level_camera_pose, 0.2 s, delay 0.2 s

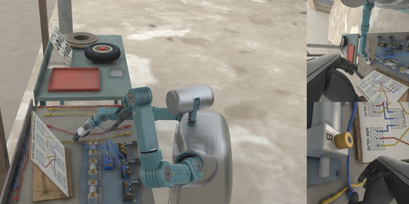R -364 1283 1777, -38 84 38, -71 0 -70, 14, tips 17 26 106, 17 67 108, 7 43 74. L -96 761 1180, -58 81 2, -13 -6 -99, 96, tips 15 12 123, 21 -106 124, 4 -106 125. Base. Camera 2153, 3 49 87, 100 -7 0
R409821694462584538429500430014t500500500i500500500m500500500 L476690545442581502487494401096t500500500i500500500m500500500 B500500500

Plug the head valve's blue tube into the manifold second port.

R415813704477589539421507439041t497481513i497521515
